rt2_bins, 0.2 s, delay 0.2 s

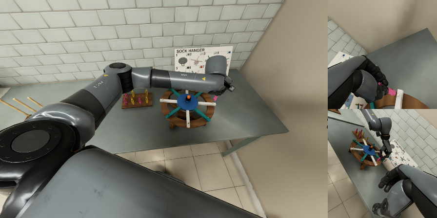R 421 -420 1151, 1 0 -100, 62 79 0, 38, tips 17 20 124, 26 74 124, 6 74 124, -13 40 67. L 612 -107 1008, 3 -2 -100, -83 56 -4, 0, tips 17 -40 123, 24 -53 123, 6 -58 125, -14 -43 57. Base. Camera 119 24 1444, 55 20 -81, 35 -94 0

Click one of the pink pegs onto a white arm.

0 128 128 128 128 128 128 154 128 128 128 128 128 128 128 128 128 128 128 128 128 128 128 128 128 128 255 128 128 128 128 128 128 128 128 128 128 128 128 128 128 128
